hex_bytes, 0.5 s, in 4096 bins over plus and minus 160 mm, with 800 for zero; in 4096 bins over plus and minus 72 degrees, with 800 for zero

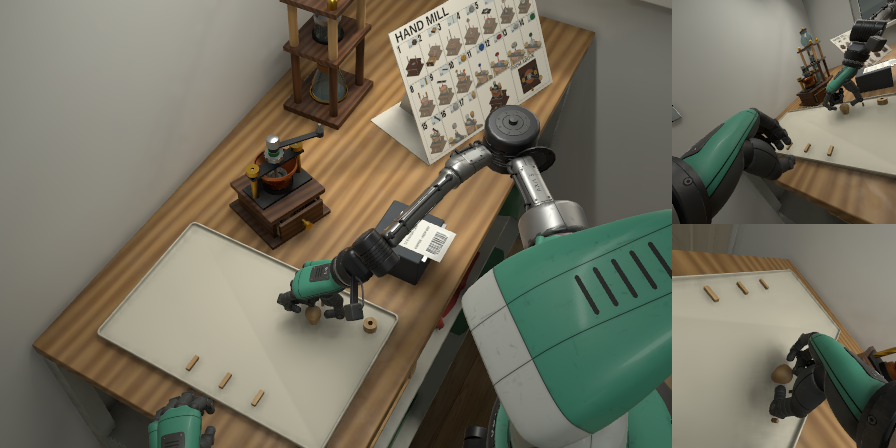R -50 1130 697, -1 100 0, -98 -1 17, 26, tips 16 18 106, 16 75 107, 6 44 74, -10 40 66, -21 39 60. L -202 1036 453, 13 83 54, 20 51 -84, 16, tips 15 -32 124, 21 -62 125, 4 -62 125, -13 -63 122, -28 -65 109. Base. Camera 2004, -1 78 63, 100 1 0

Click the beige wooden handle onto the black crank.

800800800800800800CE780E8428008137C0802800800800800800800800800800800800800800800800D60800800800800800800800800800800800800800800800800800800
